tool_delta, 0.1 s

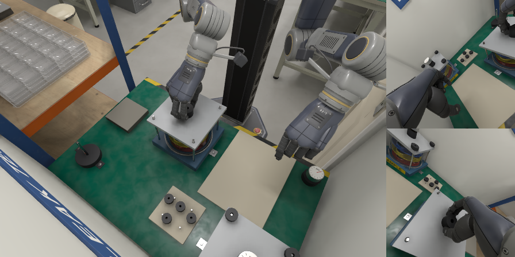R -24 528 405, -4 100 2, -58 -1 -82, 28, tips 15 26 124, 24 68 125, 6 69 126, -10 43 56, -22 42 51. L 216 488 262, 0 100 0, 73 0 68, 35, tips 15 -12 124, 15 -81 126, 6 -44 74, -10 -40 66, -21 -39 60. Base. Camera 691, -1 84 54, 100 2 0

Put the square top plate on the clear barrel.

R500499500500500500485t501515496i499493498m500492497r500500500l501499501 L500500500500500500501t500500500i500501500m500500500r500500500l501500499 B500500500
